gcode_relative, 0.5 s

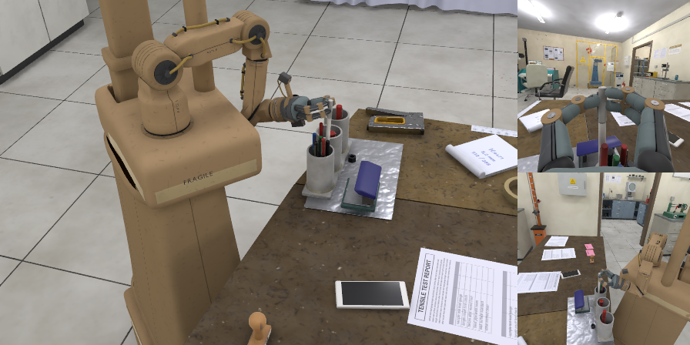R 219 337 232, 81 49 33, 48 -87 9, 5, tips 0 -11 108, 10 9 110, -10 8 109. Camera 1151 -276 887, -73 33 -60, 45 89 -5

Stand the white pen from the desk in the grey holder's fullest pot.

G91 G1 X-0.4 Y-1.3 Z-40.1 A0.0 B0.0 C0.0 S0.0
M100 (thumb) 0.0 3.0 -2.1
M100 (index) 0.0 -1.8 -1.5
M100 (middle) 0.0 -1.7 -0.9
